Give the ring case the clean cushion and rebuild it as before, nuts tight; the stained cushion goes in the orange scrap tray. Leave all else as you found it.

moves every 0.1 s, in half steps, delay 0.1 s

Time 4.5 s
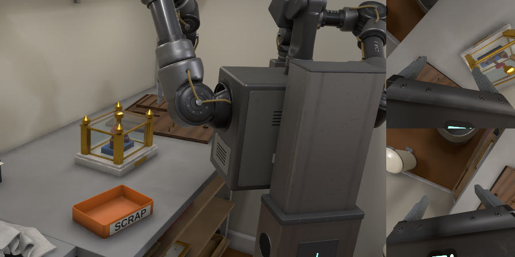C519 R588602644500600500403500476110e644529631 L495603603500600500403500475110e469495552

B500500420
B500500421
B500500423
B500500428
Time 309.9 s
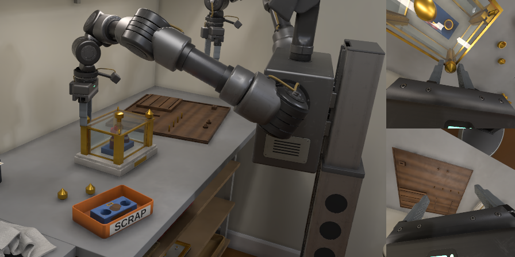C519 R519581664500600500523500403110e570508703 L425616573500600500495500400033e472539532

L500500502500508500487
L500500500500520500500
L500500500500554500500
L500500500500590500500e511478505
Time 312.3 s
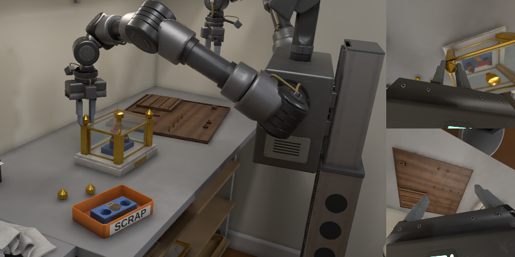C519 R519581664500600500523500403110e570508703 L425616573500600500589500546024e474534533

L500500502500610500500e500502500
L500500502500612500500e500500500
L500500502500610500500e500500498
L500500500500602500500
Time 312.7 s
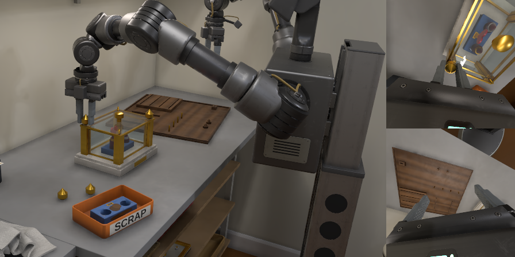C519 R519581664500600500523500403110e570508703 L425616573500600500590500456024e474534533

L500500500500562500500
L500500500500524500500
hold
hold
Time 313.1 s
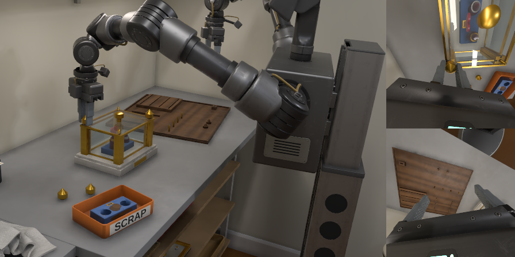C519 R519581664500600500523500403110e570508703 L425616573500600500574500433024e475533533

L500500502500492500510
L500500502500480500509
L500500502500444500500
L500500500500410500500
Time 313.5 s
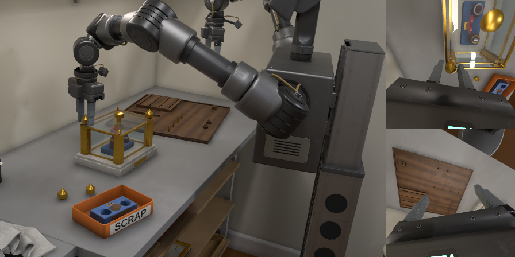C519 R519581664500600500523500403110e570508703 L425616574500600500581500442033e475533533

L500500498500394500500
L500500498500390500500
L502500498500390500500e497506496
L502500500500392500500e502498498
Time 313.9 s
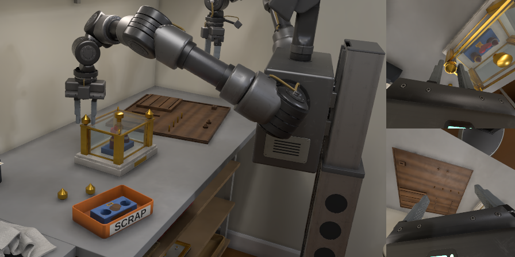C519 R519581664500600500523500403110e570508703 L425616573500600500599500517033e472538532

L500498502500390500500e500502502
L500500500500390500500e500500500
L500500500500392500500e502498498
L500500500500390500500e500502498
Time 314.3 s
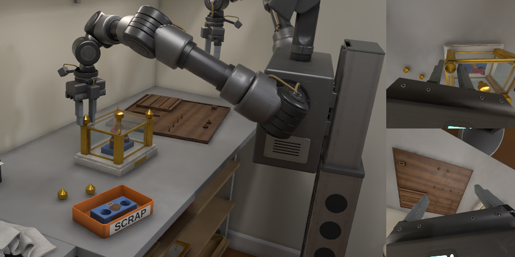C519 R519581664500600500523500403110e570508703 L425616573500600500555500583033e472537532

L500500500500390500500e500502498
L500500500500390500500e502498498
L500498500500390500500e502496500
L500498500500390500500e502498500
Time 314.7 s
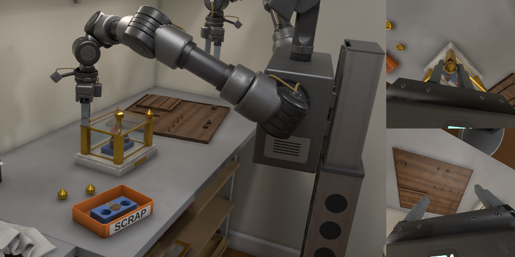C519 R519581664500600500523500403110e570508703 L425616573500600500476500597033e472537532

L500500500500392500500e502500498
L500500500500390500500e500502500
L500500500500390500500e500500500
L500500500500390500500e500500500
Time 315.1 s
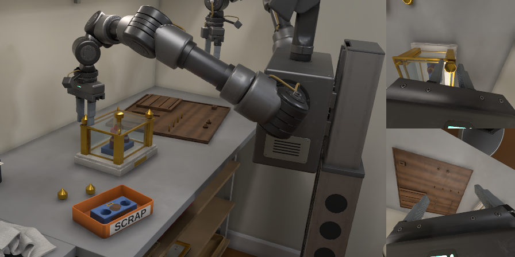C519 R519581664500600500523500403110e570508703 L425616573500600500413500549033e472537532

L500500500500390500500e502500498
L500500500502390500500e500502498
L502500500502390500500e500500498
L502498498500390500500e500500500
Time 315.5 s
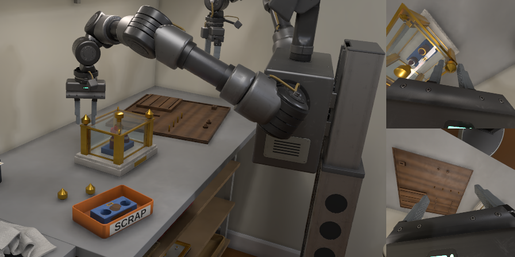C519 R519581664500600500523500403110e570509703 L425616573500600500405500470033e472537532

L500498500500392500500e498502502
L500500500500390500500e498502502
L500502500502390500500e498500500
L500502500502398500500
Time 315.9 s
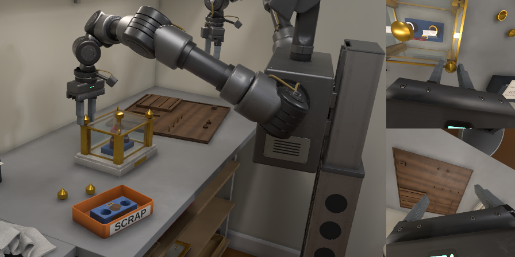C519 R519581664500600500523500403110e570508703 L425616573500600500457500410033e472538532

L500498498500436500500
hold
L502500500
L502500502500500500500
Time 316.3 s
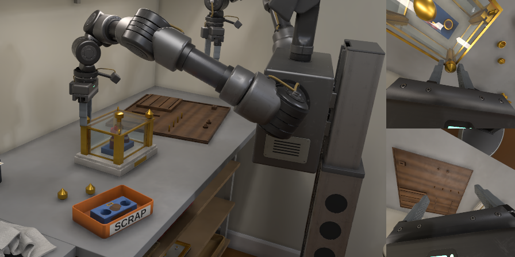C519 R519581664500600500523500403110e570508703 L425616573500600500494500400033e472539532

L500500500
L500500500500502500487
L500500500500508500500
L500500500500518500500
L500500500500554500500e508484501
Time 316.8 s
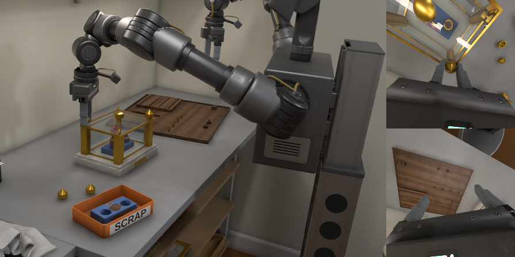C519 R519581664500600500523500403110e570508703 L425616573500600500490500400025e472539532

L500500500500590500500
L500500500500606500493
L500500500500610500500
L500500500500610500504e503492504
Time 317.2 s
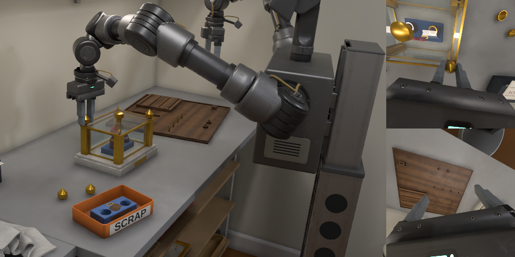C519 R519581664500600500523500403110e570509703 L425616573500600500439500420025e474535532

L500500500500610500500
L500500500498610500500e500500502
L500500500498610500500e498504502
L500500500500608500500e498502500
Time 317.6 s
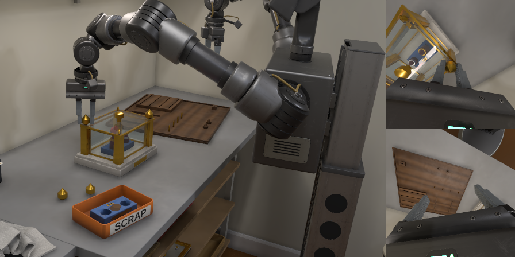C519 R519581664500600500523500403110e570508703 L425616573500600500400500490025e474534533

L500500502500610500500e500502500
L500500500500610500500e500502500
L500500500500612500500e500500500
L500500500500610500500e500498500
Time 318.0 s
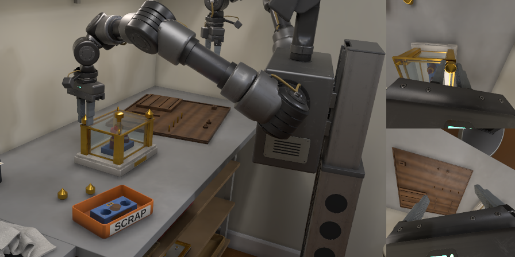C519 R519581664500600500523500403110e570508703 L425616573500600500425500566025e474534533

L500500500500608500500e500500500
L500500500500608500500e500502500
L500500500500608500500e500502500
L500500500500610500500e502498500
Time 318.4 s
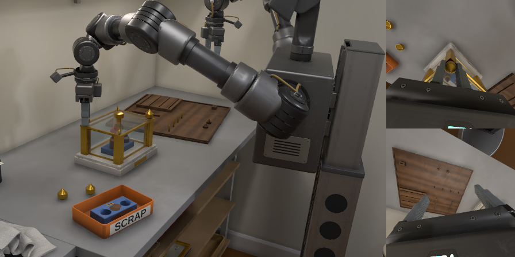C519 R519581664500600500523500403110e570508703 L425616573500600500507500600025e474534533

L500500500500610502500e498500500
L500500500500608502500e500498498
L500500500500610500500e500500500
L500500500498610500500e500502500
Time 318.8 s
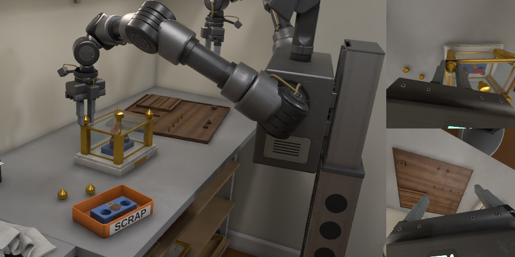C519 R519581664500600500523500403110e570508703 L425616573500600500571500571025e474534533

L500500500500608500500e498502500
L500500500500610500500e500500500
L500500500500610500500e502498500
L500500500500610500500e502500500
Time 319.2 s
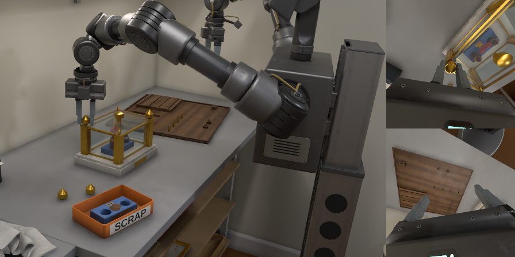C519 R519581664500600500523500403110e570508703 L425616573500600500599500486025e474534533

L500500500500602502500
L500500500500564502500
L500500500500524500500
hold
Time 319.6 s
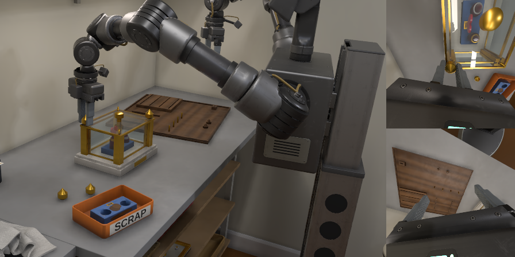C519 R519581664500600500523500403110e570508703 L425616573500600500576500434025e475533533

hold
L500500500500492500510
L500500500500480500508
L500500500500446500500
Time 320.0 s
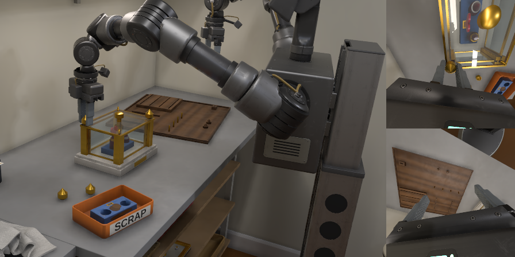C519 R519581664500600500523500403110e570508703 L425616573500600500575500434025e475533533

L500500500500410500500
L500500500500394500500
L500500500500390500500
L500500500500392500500e496508501
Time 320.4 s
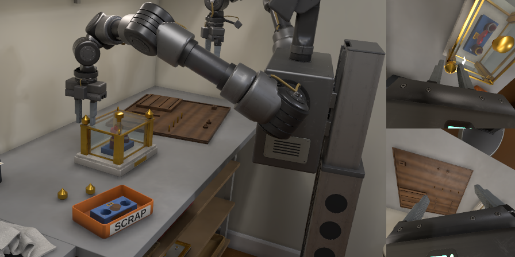C519 R519581664500600500523500403110e570508703 L425616573500600500599500486033e473536532

L500500500500392500500e500502498
L502498500500392500500e500500500
L500500500500390500500e502500498
L500500500500390500500e502498500
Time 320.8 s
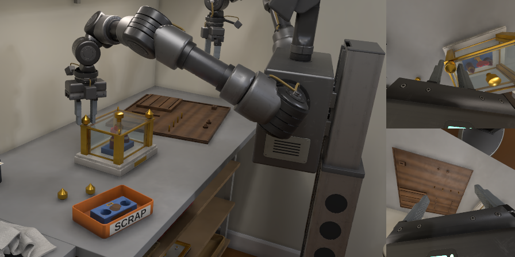C519 R519581664500600500523500403110e570508703 L425616573500600500571500571033e472538532

L500500500500392500500e502498498
L500498500500390500500e501500496
L500498500500390500500e500502500
L500500500500390500500e500502500
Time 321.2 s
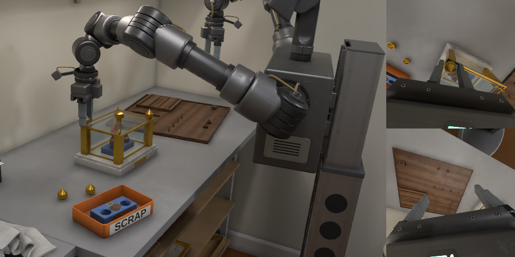C519 R519581664500600500523500403110e570508703 L425616573500600500497500600033e472538532

L500500500500392500500e500500498
L500500500500390500500e502498498
L502500500500390500500e502498498
L502500500500392500500e502498500
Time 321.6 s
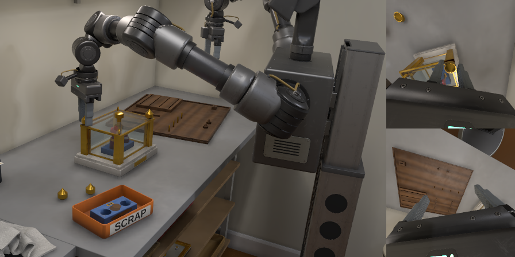C519 R519581664500600500523500403110e570508703 L425616573500600500431500573033e472538532

L500500500500392500500e502498500
L500500500500392500500e500502500
L500500500500390500500e500502498
L500500500502390500500e500500498
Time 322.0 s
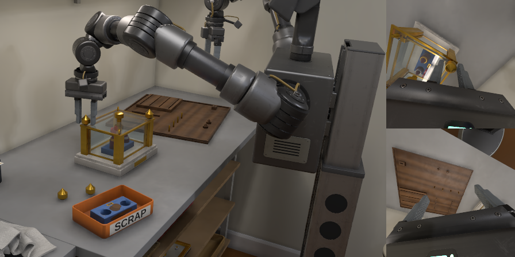C519 R519581664500600500523500403110e570508703 L425616573500600500400500500033e472537532

L500500500502390500500e500500498
L500498498500392500500e500502500
L500498500500390500500e498502500
L500500502500390500500e500500500
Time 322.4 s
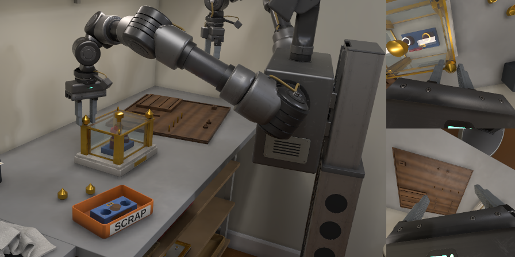C519 R519581664500600500523500403110e570509703 L425616573500600500432500427033e472538532

L500500500500398500500
L500500498500436500500
hold
hold
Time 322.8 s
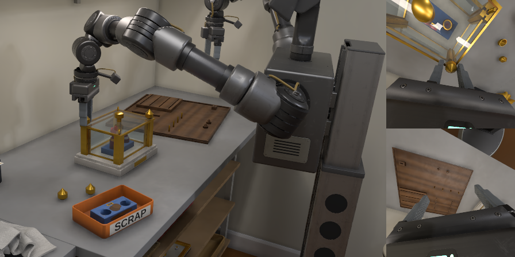C519 R519581664500600500523500403110e570508703 L425616573500600500493500400033e472539532

L502500500
hold
hold
L500500500500506500487
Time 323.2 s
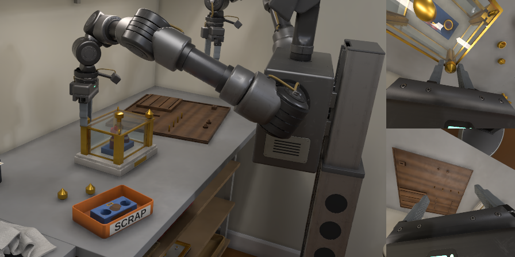C519 R519581664500600500523500403110e570508703 L425616573500600500494500400033e472539532

L500500500500520500500
L500500500500554500500e508484501
L500500500500590500500
L500500500500606500500
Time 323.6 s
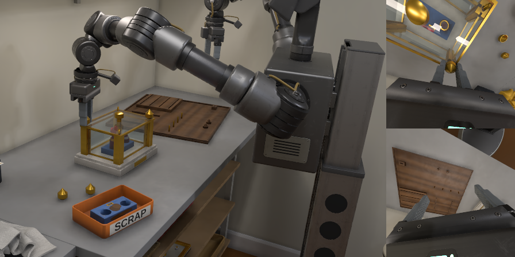C519 R519581664500600500523500403110e570508703 L425616573500600500466500406025e473536532

L500500500500608500493
L500500500500608500500e504492503
L500500500500612500500e498502502
L500500500500610500500
